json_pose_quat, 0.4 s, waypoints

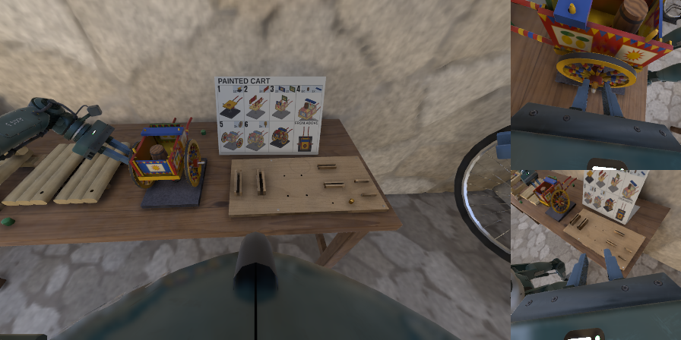R 332 -387 355, 51 57 -64, 75 -66 1, 30. L 547 405 121, 3 -64 -77, -100 -4 0, 24. Base. Head 0 48. Camera 108 0 545, 67 0 -74, 0 -100 0
{"right": {"position": [0.332, -0.387, 0.355], "rotation": [0.170, -0.825, -0.375, -0.388], "gripper": 0.030}, "left": {"position": [0.547, 0.405, 0.121], "rotation": [0.238, 0.679, -0.649, 0.247], "gripper": 0.024}, "base": [0.000, 0.000, 0.000], "head": [0.001, 0.837]}

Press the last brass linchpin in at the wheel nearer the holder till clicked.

{"right": {"position": [0.362, -0.370, 0.273], "rotation": [0.149, -0.847, -0.348, -0.373]}, "left": {"position": [0.528, 0.407, 0.197], "rotation": [0.237, 0.693, -0.630, 0.259], "gripper": 0.064}}
